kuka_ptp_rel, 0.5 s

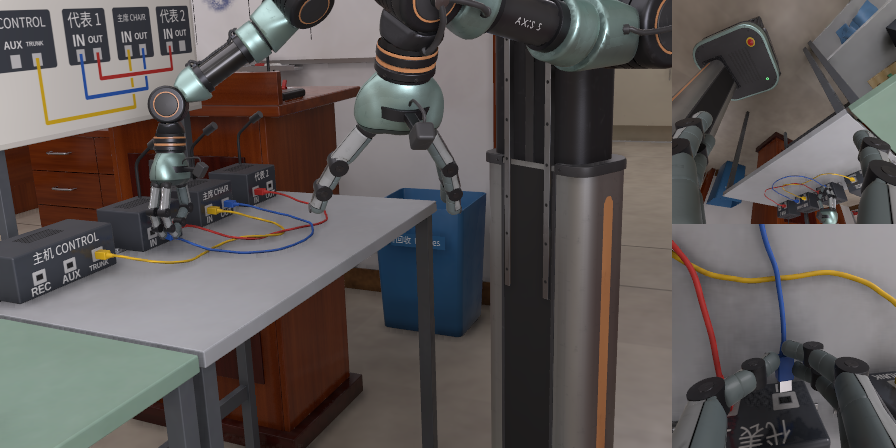R joints -10 40 60 58 -54 -60, 314 -547 819, 12 8 -99, 83 53 14, 5, tips 0 -12 143, 12 6 145, -12 14 146. L joints -14 1 120 24 -108 165, 316 156 999, -7 -36 -93, 93 -36 7, 126, tips 0 75 145, 12 -74 147, -12 -74 147. Torso joints 932. Base. Camera 792 827 1194, -50 -82 -26, -84 53 -6

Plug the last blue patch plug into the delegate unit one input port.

R: PTP_REL {A1 0.55, A2 -4.78, A3 4.33, A4 -16.69, A5 -3.60, A6 12.90}
R: GRIP(0.0)
